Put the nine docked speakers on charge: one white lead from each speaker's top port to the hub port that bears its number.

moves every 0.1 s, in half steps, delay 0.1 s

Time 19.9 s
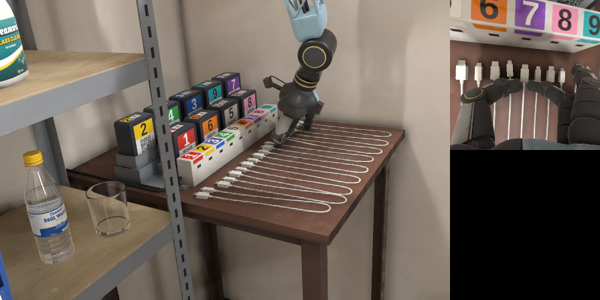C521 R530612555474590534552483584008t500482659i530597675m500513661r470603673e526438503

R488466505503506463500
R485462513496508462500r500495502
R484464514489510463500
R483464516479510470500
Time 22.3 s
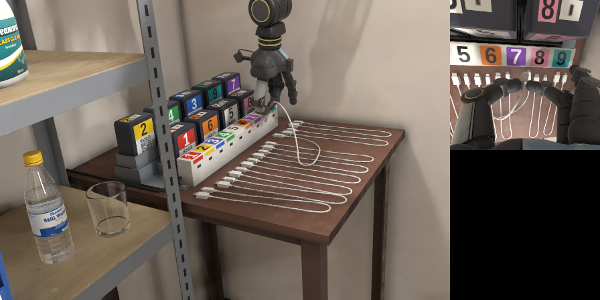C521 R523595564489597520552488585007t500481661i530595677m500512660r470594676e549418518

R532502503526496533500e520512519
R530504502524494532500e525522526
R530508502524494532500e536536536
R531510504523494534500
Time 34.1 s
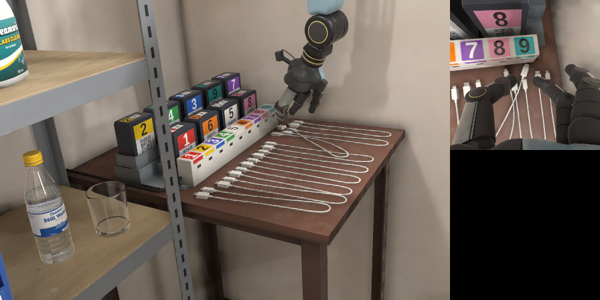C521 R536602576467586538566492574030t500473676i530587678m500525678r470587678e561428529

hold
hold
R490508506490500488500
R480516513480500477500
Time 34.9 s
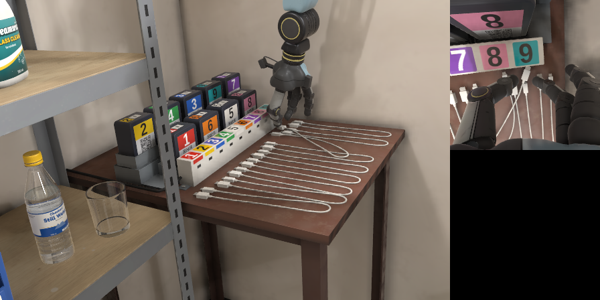C521 R532606579486596523565491575027t500475676i530587678m500525678r470587678e560430529

R494528504494500490500
R496520503
R500512500
Rt500499501
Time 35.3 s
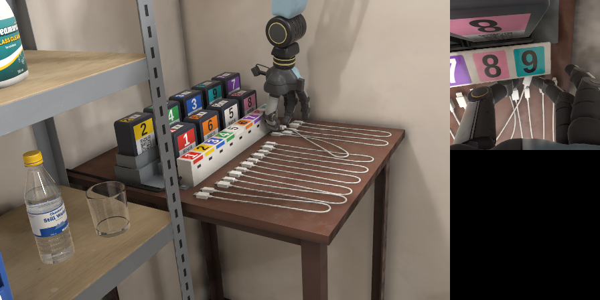C521 R530610579492598519565491576025t500476675i530587678m500525678r470587678e559436530

Rt500497502
Rt500496502
Rt500495503
Rt500494503
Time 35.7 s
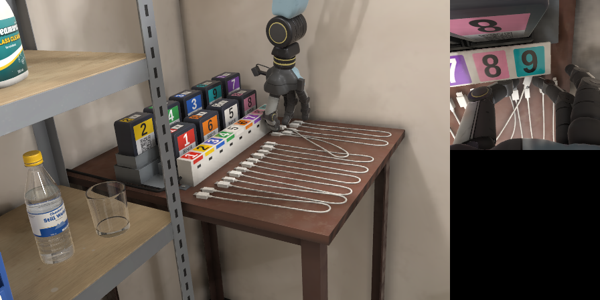C521 R530610579491598519565491576025t500476676i530587678m500525678r470587678e559436530

Rt500494503
Rt500494502
Rt500494502
R501506498t500494501
R501496498
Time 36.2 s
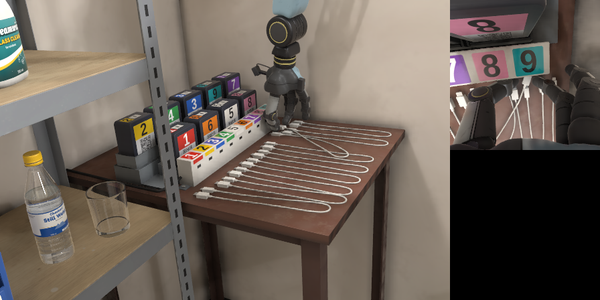C521 R531610580491598519565491576026t500475676i530587678m500525678r470587678e560436530

R503484490505500503500t500495500
R504470479513500509500t500498500
R506464470519502516500t500503499
R506466461523502521500t500504499
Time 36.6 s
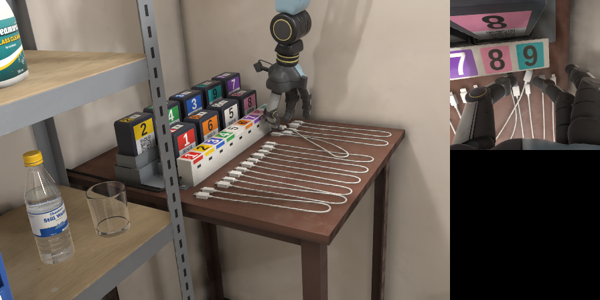C521 R531605576486596526566490575031t500471677i530587678m500525678r470587678e555429526

R507474459525502521500
R505478462524502519500t500503500
R504484473516502513500
R504492487508502506500t500501500
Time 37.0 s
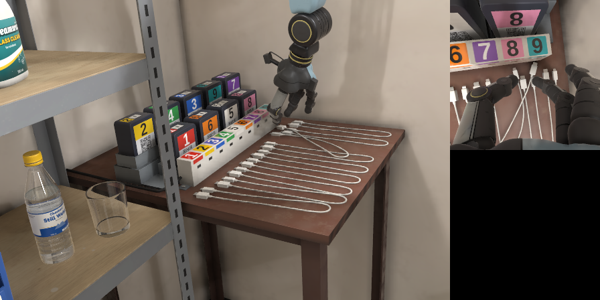C521 R532600569475588540568487572027t500475676i530587678m500525678r470587678e546426519

hold
R500502500
hold
hold
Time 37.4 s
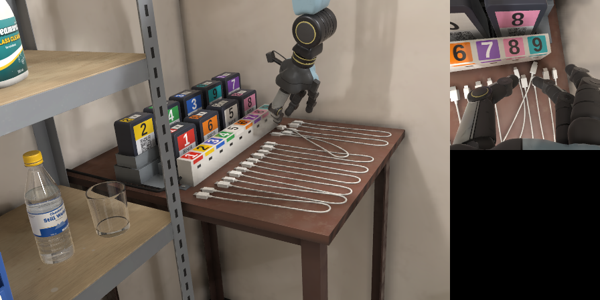C521 R532600569474588541569487572026t500475676i530587678m500525678r470587678e545427518

hold
Rt500480495i500537479m500518495r500538479
Rt500483489m500515489
Rt500489485i500531481m500509485
Rt500500485m500498486
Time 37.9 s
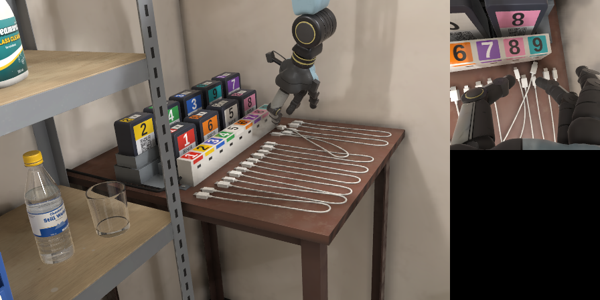C521 R532600569474588541569487572047t500465673i530613665m500535674r470615665e545427518

Rt500505490m500493491
Rt500505495m500491496
Rm500494499
Rt500502500m500495500
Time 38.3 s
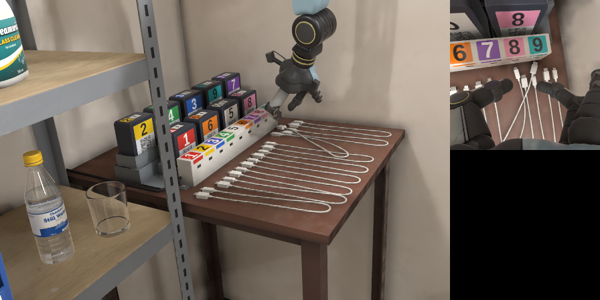C521 R532600569474588541569487572038t500468657i530624657m500529660r470624657e545427518

Rt500504501m500495500
Rt500506501
Rt500503500i500500501m500498499
Rt500507498i500496504m500490496r500497502
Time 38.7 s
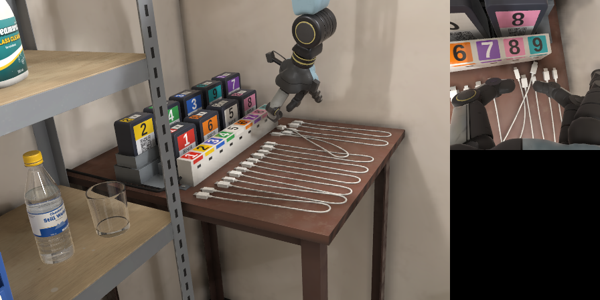C521 R532600569474588541569487572029t500472657i530624657m500524660r470624657e545427518

Rt500501500i500501500m500499500r500500499
Ri500501500m500499500r500501499
Rt500505498i500499501m500492497r500498502
Rt500501501i500501499m500502501r500502499
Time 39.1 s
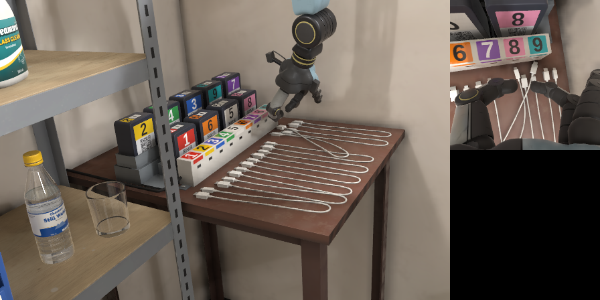C521 R532600569474588541569487572023t500474657i530624658m500521659r470624657e545427518

Ri500501499
Rr500502498
hold
Ri500503497
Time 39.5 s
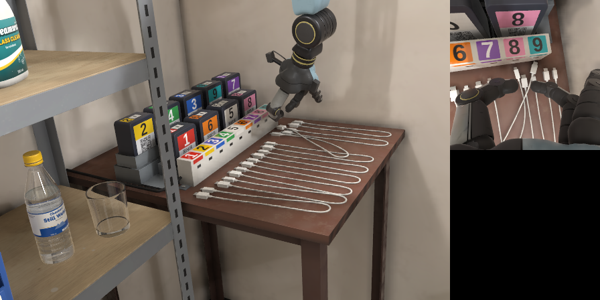C521 R532600569474588541569487572022t500476658i530623659m500521659r470625657e545427518

hold
Ri500501500r500494505
Ri500492507r500486511
Ri500487510r500486511
Ri500486511r500486510
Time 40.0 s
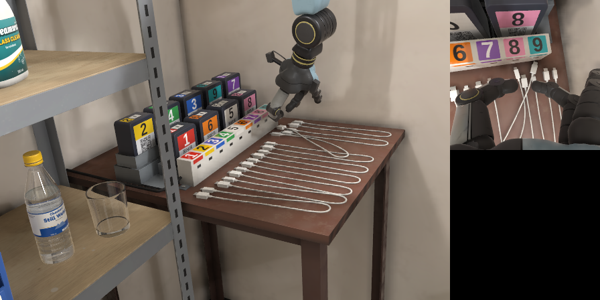C521 R532600569474588541569487572024t500475658i530620662m500522660r470617664e545427518

Ri500486510r500485509
Ri500485509r500485509
Ri500485509r500484508
Ri500484508r500484507
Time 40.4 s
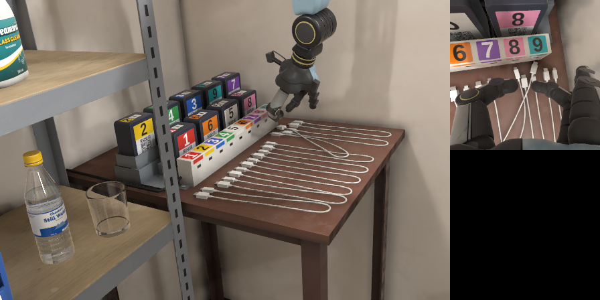C521 R532600569474588541569487572024t500475658i530601675m500522660r470600675e545427518

Ri500484507r500484507
Ri500484507r500484506
Ri500484506r500483505
Ri500483505r500483504
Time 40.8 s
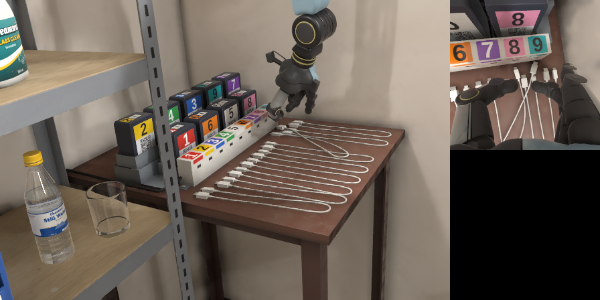C521 R532600569474588541569487572024t500475658i530579685m500522660r470581683e545427518

Ri500483504r500483504
Ri500483504r500483503
R503500504i500483503r500483502
R508504511i500482502r500483501e503508504
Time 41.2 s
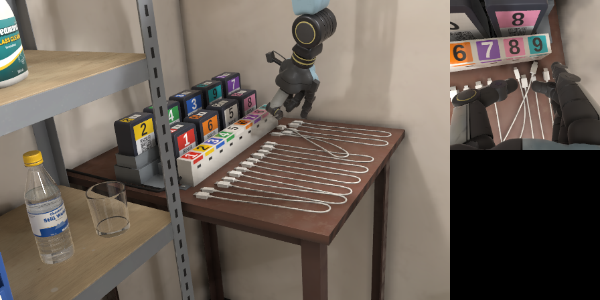C521 R532600569474588541569487572024t500475659i530559690m500522660r470560687e545427519

R513506518i500482501r500483500
R517508524i500482500r500483500
R517506524i500482499r500483499
R514506521i500483499r500483498
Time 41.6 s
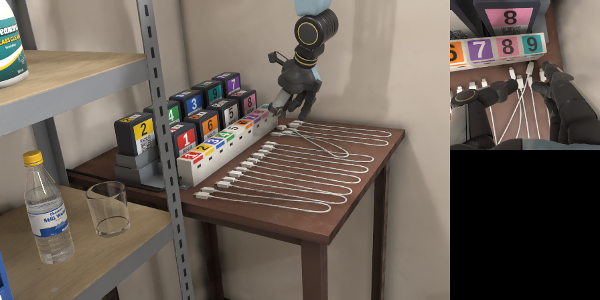C521 R535601573474588541569487572024t500475658i530537691m500522660r470540687e548428521

R508504515i500483498r500483497
Ri500484497r500483497
R502500501r500484496
Ri500492498r500484495
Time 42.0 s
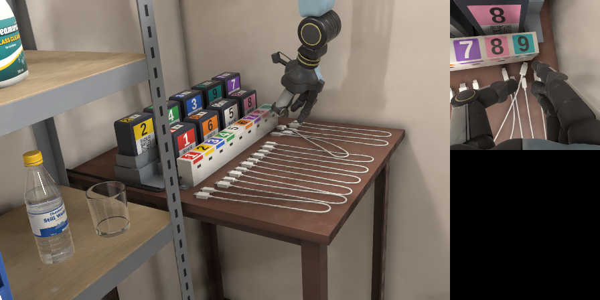C521 R536602575474588540569487572024t500475658i530517689m500522660r470520685e550429523

Ri500493498r500484495
Ri500494498r500485494
Ri500495498r500485493
Ri500496498r500486493
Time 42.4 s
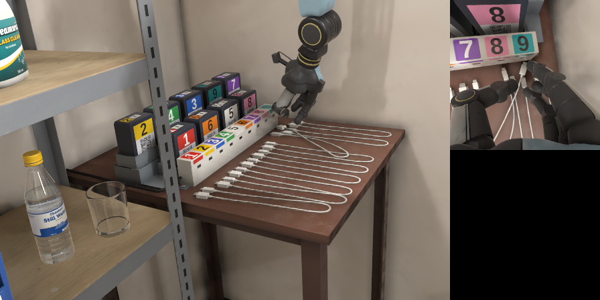C521 R536602575474588541569487572024t500475658i530509686m500522660r470501678e550429523

Ri500496498r500489493
Ri500496498r500492494
Ri500496498r500495495
Ri500507500r500507500
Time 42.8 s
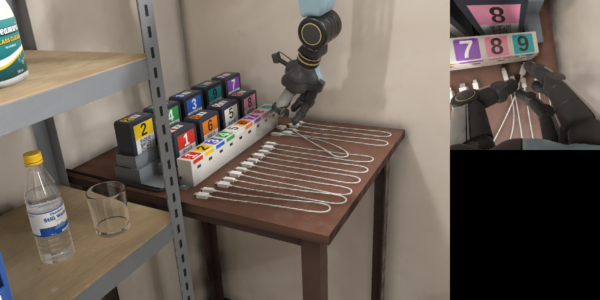C521 R536602575474588541569487572024t500475658i530504684m500522660r470488670e550429523

Ri500507500r500499497
Ri500496497r500495495
Ri500489495r500491493
Ri500488495r500493493
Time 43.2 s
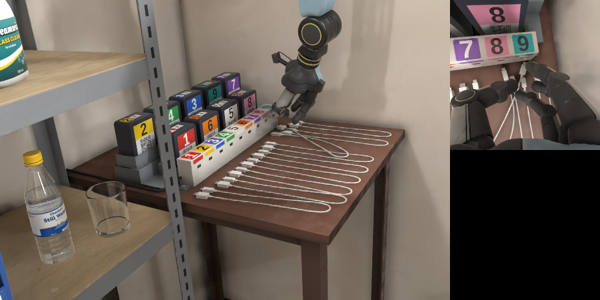C521 R536602575474588541569487572024t500475658i530506682m500522660r470487666e550429523

Ri500492495r500495495
Ri500494496r500497495
Ri500495496r500497495
Ri500495496r500498495
